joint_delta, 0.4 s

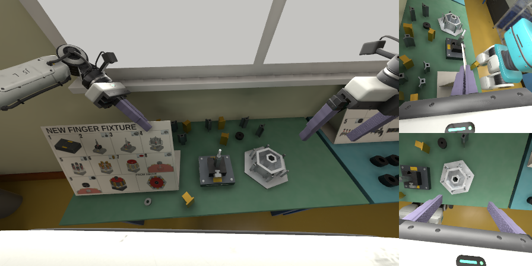R joints 96 76 -79 115 -81 104 -140, 379 -365 297, 0 0 -100, 0 -100 0, 128. L joints 83 53 -85 82 -45 88 132, 435 180 263, -34 -67 -66, -86 -5 50, 3. Torso joints 398. Base. Head 1 52. Camera 146 1 600, 62 1 -79, 2 -100 0

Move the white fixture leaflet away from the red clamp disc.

L501637509596519548500497
